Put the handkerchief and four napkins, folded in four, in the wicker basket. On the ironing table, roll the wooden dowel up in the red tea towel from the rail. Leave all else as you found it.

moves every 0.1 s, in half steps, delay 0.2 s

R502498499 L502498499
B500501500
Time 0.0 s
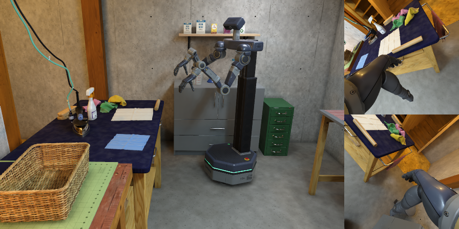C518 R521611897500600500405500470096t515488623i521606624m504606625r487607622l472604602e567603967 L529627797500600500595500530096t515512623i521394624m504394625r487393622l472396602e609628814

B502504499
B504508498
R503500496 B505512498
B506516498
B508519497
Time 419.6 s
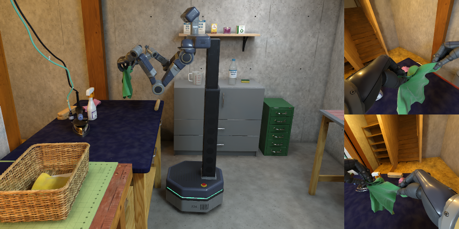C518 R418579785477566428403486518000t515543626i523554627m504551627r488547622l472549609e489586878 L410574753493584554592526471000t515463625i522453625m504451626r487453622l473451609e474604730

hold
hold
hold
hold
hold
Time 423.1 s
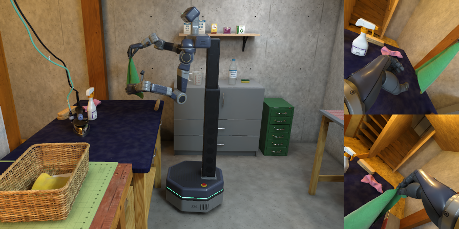C518 R416558796459591505409460491000t515543625i523554627m504551627r488547622l472549609e472539872 L428609741503534594600500497040t515481624i521426625m504425625r488425621l473423609e512623731

hold
R504498500
hold
R503500501
hold
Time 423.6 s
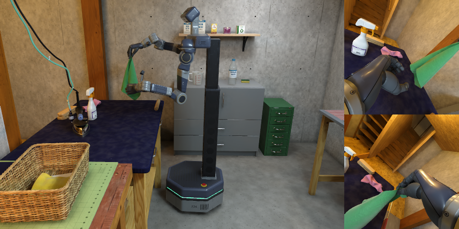C518 R416558796459591505409460491000t515543625i523554627m504551627r488547622l472549609e472539872 L428609741503534594600500497040t515481624i521426625m504425625r488425621l473423609e512623731

hold
hold
hold
hold
hold
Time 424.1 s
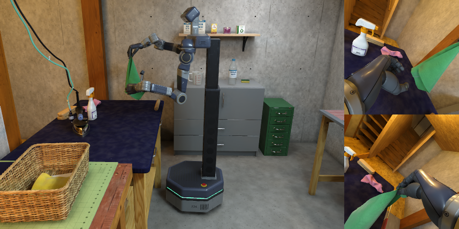C518 R416559796459591505409460491000t515543625i523554627m504551627r488547622l472549609e472539872 L428609741503535594600500497040t515481624i521426625m504425625r488425621l473423609e512623731

hold
hold
hold
hold
hold
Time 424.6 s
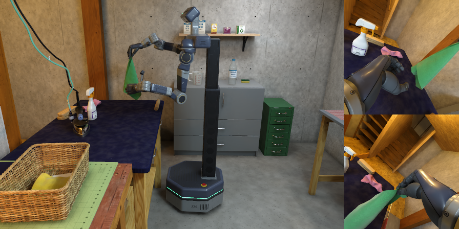C518 R416559796459591505409460491000t515543625i523554627m504551627r488547622l472549609e472539872 L428609741503535594600500497040t515481624i521426625m504425625r488425621l473423609e512623731

hold
hold
hold
hold
hold
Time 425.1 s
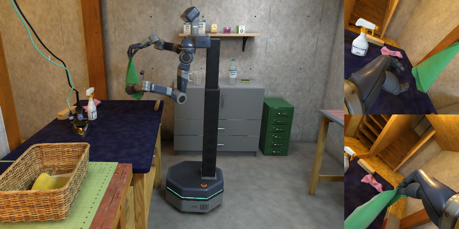C518 R416559796459591505409460491000t515543625i523554627m504551627r488547622l472549609e472539872 L428609741503535594600500497040t515481624i521426625m504425625r488425621l473423609e512623731

hold
hold
hold
hold
hold
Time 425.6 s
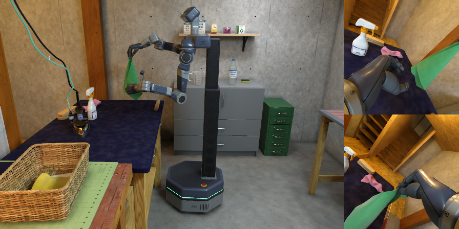C518 R416559796459591505409460491000t515543625i523554627m504551627r488547622l472549609e472539872 L428609741503535594600500497040t515481624i521426625m504425625r488425621l473423609e512623731

hold
hold
hold
hold
hold
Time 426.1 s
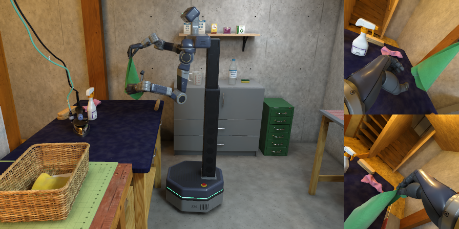C518 R416559796459591505409460491000t515543625i523554627m504551627r488547622l472549609e472539872 L428609741503535594600500497040t515481624i521426625m504425625r488425621l473423609e512623731

hold
hold
hold
hold
hold
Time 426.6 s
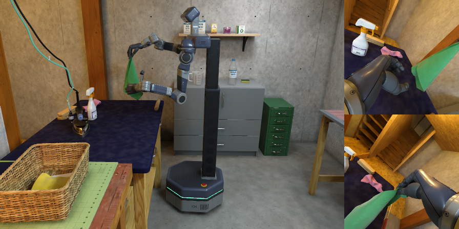C518 R416559796459591505409460491000t515543625i523554627m504551627r488547622l472549609e472539872 L428609741503535594600500497040t515481624i521426625m504425625r488425621l473423609e512623731

hold
hold
hold
hold
hold
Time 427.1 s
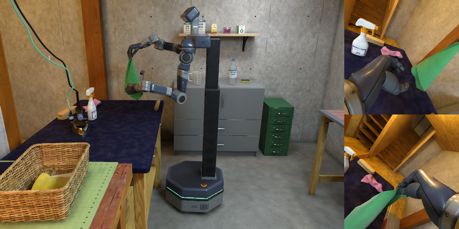C518 R416559796459591505409460491000t515543625i523554627m504551627r488547622l472549609e472539872 L428609741503535594600500497040t515481624i521426625m504425625r488425621l473423609e512623731

hold
hold
hold
hold
hold
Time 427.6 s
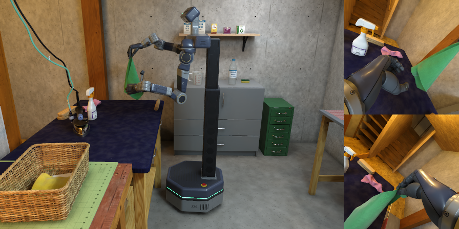C518 R416559796459591505409460491000t515543625i523554627m504551627r488547622l472549609e472539872 L428609741503535594600500497040t515481624i521426625m504425625r488425621l473423609e512623731

hold
hold
hold
hold
hold
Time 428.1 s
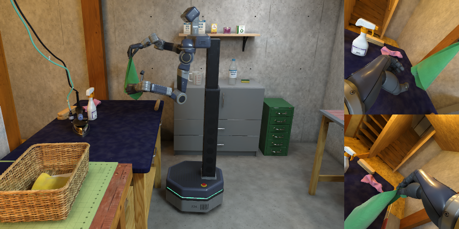C518 R416559796459591505409460491000t515543625i523554627m504551627r488547622l472549609e472539872 L428609741503535594600500497040t515481624i521426625m504425625r488425621l473423609e512623731

hold
hold
hold
hold
hold
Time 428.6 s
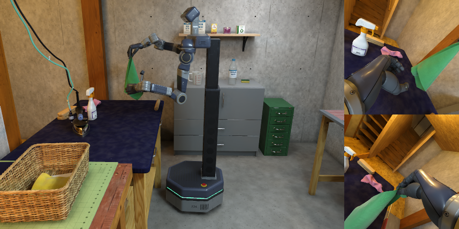C518 R416559796459591505409460491000t515543625i523554627m504551627r488547622l472549609e472539872 L428609741503535594600500497040t515481624i521426625m504425625r488425621l473423609e512623731

hold
hold
hold
hold
hold
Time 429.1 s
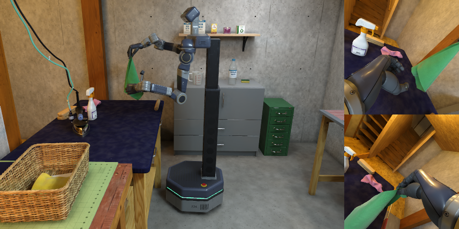C518 R416559796459591505409460491000t515543625i523554627m504551627r488547622l472549609e472539872 L428609741503535594600500497040t515481624i521426625m504425625r488425621l473423609e512623731

hold
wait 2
R504498500503498501500
R504498498505488502500
R503498496510478502500
R501500497511474504500
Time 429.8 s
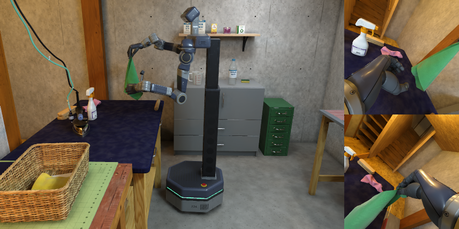C518 R416558796459591506409460490000t515543625i523554627m504551627r488547622l472549609e472539872 L428609741503535594600500497040t515481624i521426625m504425625r488425621l473423609e512623731

R501500497512472505500
R503498496513472503500
R503498496513474503500e515498517
R503498496511474504500
R503498496511472504500
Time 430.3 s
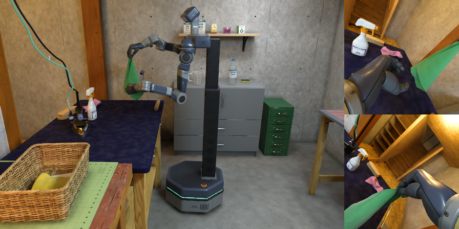C518 R416558795455589505417460462000t515543625i523554627m504551627r488547622l472549609e476540879 L428609742503535594600500497040t515481624i521426625m504425625r488425621l473423609e512623731

R501500497511472504500
R501500497511472504500
R503498496513474503500
R502498495513474503500e509496509
R502500495511472504500
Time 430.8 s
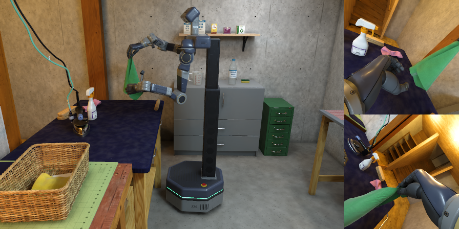C518 R415558794451587502432463437000t515544625i523554627m504551627r488547622l472549609e480542883 L428609741503535594600500497040t515481624i521426625m504425625r488425621l473423609e512624731

R503500496511472504500
R503498496513472503500
R501498497513472503500
R501500497512474505500e500504500
R502500495512474505500
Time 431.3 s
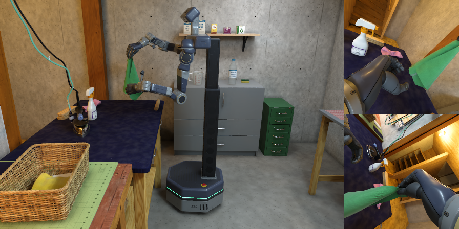C518 R415558792448586499452470418000t514544625i523553627m504551627r488547622l472549609e482543885 L428609742503535594600500497040t515481624i521426625m504425625r488425621l473423609e512624731

R502500495513472503500
R503500496513474503500
R504498498507484501500
R502498499
hold
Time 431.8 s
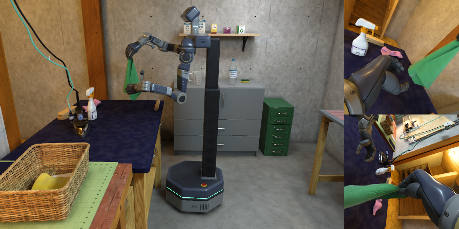C518 R415559791446584496474479406000t514544625i523553627m504552627r488547622l472549609e481544884 L428609741503534594600500497040t515481624i521426625m504425625r488425621l473423609e512623731

hold
hold
hold
hold
hold
hold
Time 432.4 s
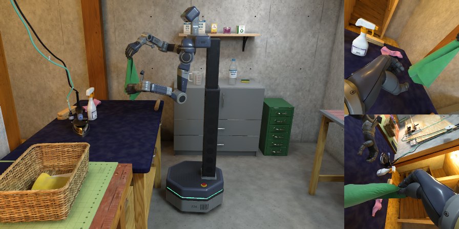C518 R415558791446584495475479405000t514544625i523553627m504552627r488547622l472549609e481544884 L428609741503535594600500497040t515481624i521426625m504425625r488425621l473423609e512623731

hold
R504498498501500502500
hold
hold
R503500501
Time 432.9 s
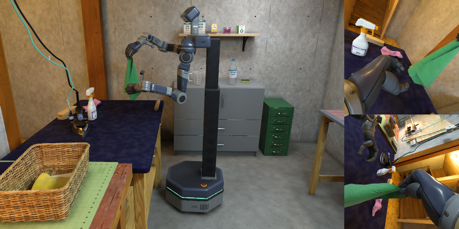C518 R415558791446584495475479405000t514544625i523553627m504552627r488547622l472549609e481544884 L428609741503535594600500497040t515481624i521426625m504425625r488425621l473423609e512623731

hold
hold
hold
R503498501498490496500 L499494512504500500500r500501500l500501500
R501498502499478494500 L493488521506500499500r500502500l500502500
R501498502501476493500 L490488525506500499500t500495500i500503500m500502500
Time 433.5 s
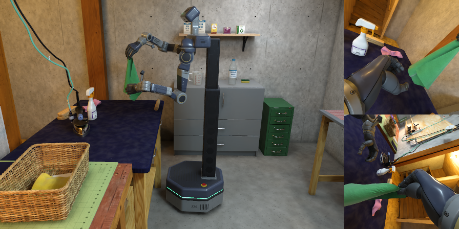C518 R415559791446584495476479405000t514544625i523553627m504552627r488547622l472549609e481545884 L428609742503534594600500497040t515481624i521426625m504425625r488425621l473423609e513623731

R501498502500476491500 L490488525506500499500t500498500i500502500l500502500
R501498502498476492500e488514488 L492486524507500501500t500496500i500502500r500501500
R501498502498476492500i497489496 L494486523507500501500t500501500r500501500
R501496502501476493500 L494486523506500499500t500496500i500503500m500501500r500501500l500501500
R500498500501476493500 L492486524506500499500t500501500i500501500r500501500l500502500
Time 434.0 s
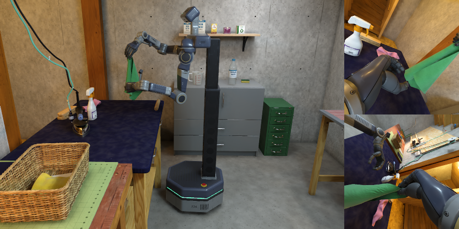C518 R415559792455588483497479402000t514543625i523553626m504552627r488547622l472549609e478550881 L425605749503528596600500497035t515477624i521428625m504427625r488427621l473425609e512624731

R500500500500476491500 L492488524505500502500t500496500i500502500m500502500r500501500
R501498502500476491500 L491488522507500501500t500501500m500502500r500502500
R501498502499476494500 L491488522506500499500t500496500i500502500m500501500
R500498500499476494500 L494486523506500499500t500501500i500501500l500501500
R500500500500476491500e481492471 L494486523507500501500m500501500r500501500
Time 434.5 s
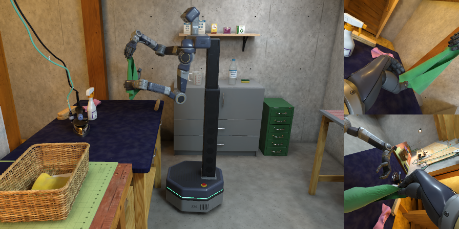C518 R414558792467591474517479404000t513543625i522553626m504552627r488547622l472549609e473552876 L422602755503523597600500497031t515475624i521430625m504429625r488429621l473427609e512623732

R502498499501478493500 L493488521505500502500t500501500
R502498499501486497500 L497494513
L502498504502498499500
R503498501 L503498501
hold
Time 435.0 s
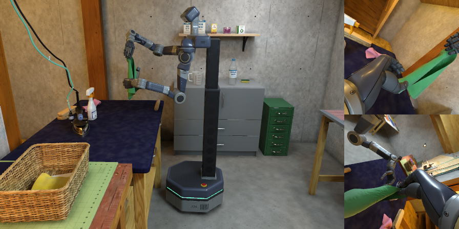C518 R414558791478592468535477409000t513543625i521553626m504552627r488547622l472549609e469551869 L419599761503518598600500497030t515476624i521431625m504430625r488430621l473428609e512623733

hold
hold
hold
hold
hold
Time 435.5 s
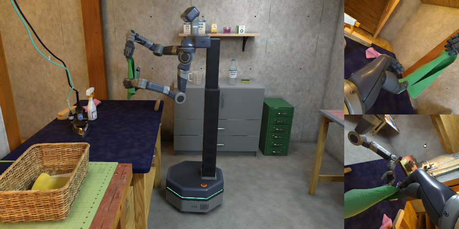C518 R414558791478592468535477409000t513543625i521553626m504552627r488547622l472549609e469551869 L419599761503517598600500497030t515476624i521431625m504430625r488430621l473428609e512623733

hold
hold
hold
hold
hold
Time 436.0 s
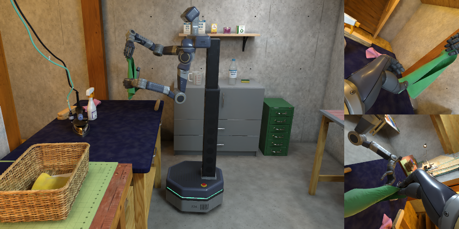C518 R414558791478592468535477409000t513543625i521553626m504552627r488547622l472549609e469551869 L419599761503517598600500497030t515476624i521431625m504430625r488430621l473428609e512623733

hold
hold
hold
hold
hold
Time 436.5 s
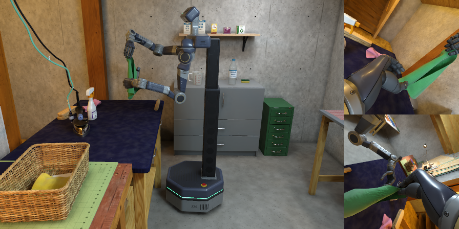C518 R414558791478592468535477409000t513543625i521553626m504552627r488547622l472549609e469551869 L419599761503517598600500497030t515476624i521431625m504430625r488430621l473428609e512623733

hold
hold
hold
hold
hold
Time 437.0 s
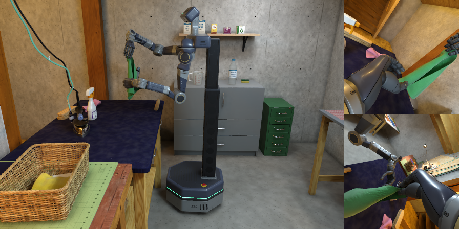C518 R414558791478592468535477409000t513543625i521553626m504552627r488547622l472549609e469551869 L419599761503517598600500497030t515476624i521431625m504430625r488430621l473428609e512623733

hold
hold
hold
hold
hold
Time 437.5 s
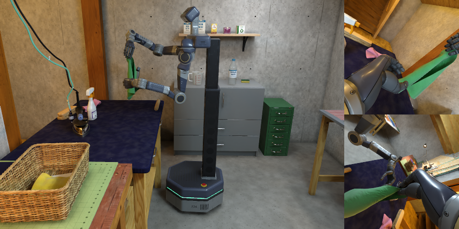C518 R414558791478592468535477409000t513543625i521553626m504552627r488547622l472549609e469551869 L419599761503517598600500497030t515476624i521431625m504430625r488430621l473428609e512623733

hold
L511464528491502500500m500501500l500501500
L519430557481504503500m500501500r500501500
L521426565479506502500t500495499i500503499l500501500
L518434560479504502500t500499500i500501500m500501500r500501500l500501500
L514450551479504502500t500496500i500502500e452484526
L512468543480504501500t500493498i500504499m500503499e459484525
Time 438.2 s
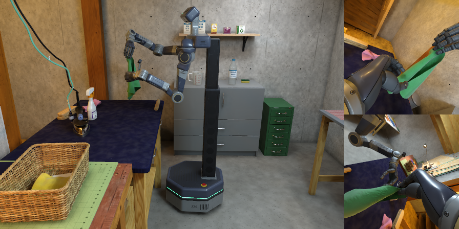C518 R414558791478592468535477409000t513543625i521553626m504552627r488547622l472549609e469551869 L423586772506530595600500494027t515474624i521432625m504431625r488431621l473429609e504621736

L509482536489504501500t500501500i500499500m500501500
L506494530i500499500
L504500527m500499501
L506502526m500499500
L505504524
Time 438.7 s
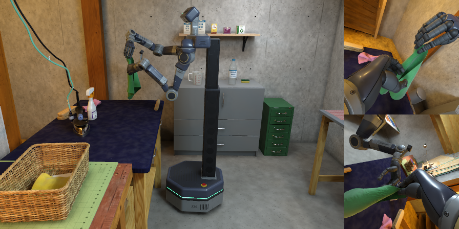C518 R414558792478592468535477409000t513543625i522553626m504552627r488547622l472549609e469551869 L425581783508541591600500491025t515473624i521433625m504433625r488431621l473429609e499619740

L504506522
L503510519
L503512516
L504516509
L504518504
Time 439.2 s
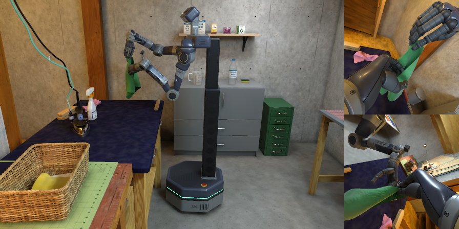C518 R414558792478592468535477409000t513543625i521553626m504552627r488547622l472549609e469551869 L425583789508541591600500491027t515474624i521433625m504432625r488431621l473429609e502620740

L503510501
L502502499
hold
hold
hold
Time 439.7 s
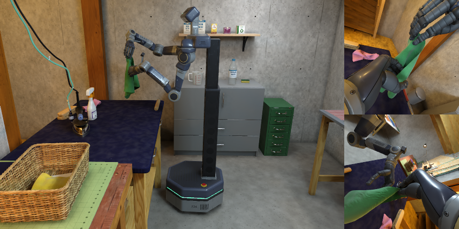C518 R414558792478592468535477409000t513543625i521553626m504552627r488547622l472549609e469551869 L426586790508541591600500491027t515474624i521433625m504432625r488431621l473429609e504620739

hold
hold
hold
hold
hold
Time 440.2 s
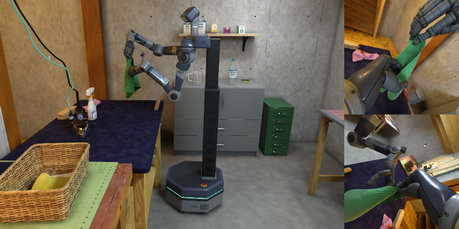C518 R414558792478592468535477409000t513543625i521553626m504552627r488547622l472549609e469551869 L426586790508541591600500491027t515474624i521433625m504432625r488431621l473429609e504620739

hold
hold
hold
hold
hold
